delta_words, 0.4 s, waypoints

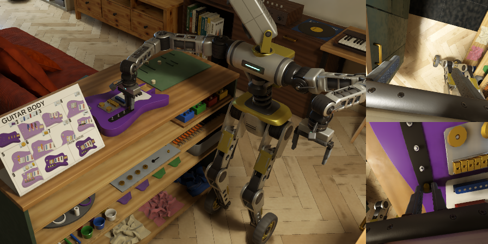R -209 1120 1656, 0 100 0, -75 0 66, 20. L 499 953 1143, 0 100 0, -76 0 65, 110. Base. Camera 1189, 3 59 81, 100 -4 0

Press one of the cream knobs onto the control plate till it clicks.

R up 8 tipaway 0 close 1 L down 1 B500500500
